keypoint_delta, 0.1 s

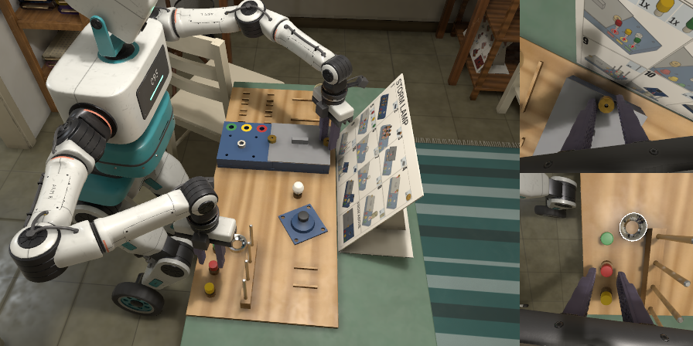R -134 978 545, 0 100 0, 97 0 -22, 37. L 185 977 939, 1 100 0, 50 0 -87, 34. Base. Camera 1049, -1 77 64, 100 2 0

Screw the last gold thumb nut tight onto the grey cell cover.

R500500500 L500499500520501519481501481 B500500500
